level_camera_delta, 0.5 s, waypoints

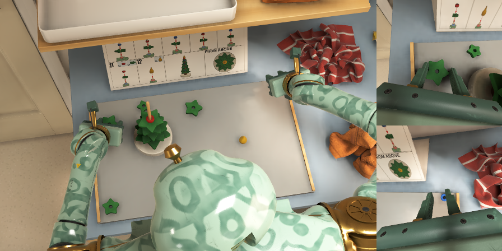R 258 1259 703, -23 76 60, 93 0 36, 27. L -219 1304 573, 10 76 64, 99 0 -15, 47. Base. Camera 1333, 0 92 40, 100 0 0

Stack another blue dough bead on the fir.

R505507508500501500500 L550312490500545500499 B500500500
